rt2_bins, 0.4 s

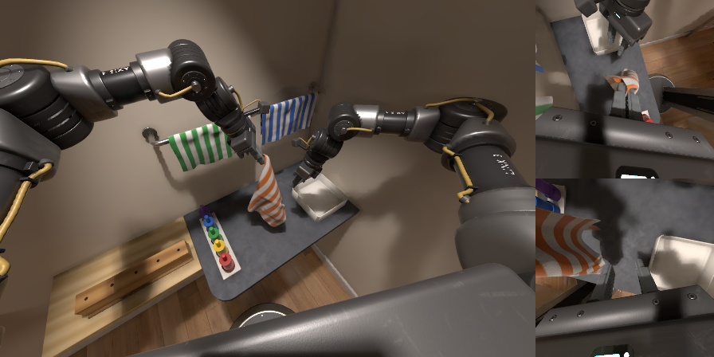R 542 -212 247, 16 27 -95, 70 -71 -8, 36. L 524 -77 401, -7 -47 -88, -99 15 0, 2. Base. Head -11 49. Camera 127 -15 771, 65 -13 -75, -20 -98 0

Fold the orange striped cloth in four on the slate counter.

0 135 133 128 123 122 172 164 124 127 127 128 128 122 254 128 128 128 128 128
